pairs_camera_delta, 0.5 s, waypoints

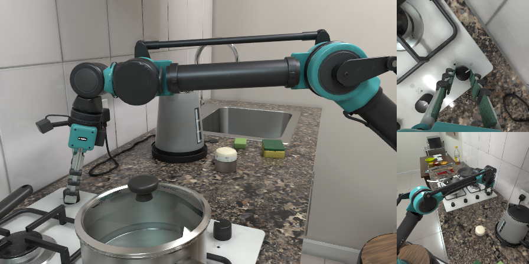R -286 131 743, -25 95 21, -31 -28 91, 34. Camera 378, 1 -96 -29

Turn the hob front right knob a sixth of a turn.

position x=+1 y=+1 z=-2 rotation rx=-0.1 ry=+21.6 rz=+6.5 grip=-34
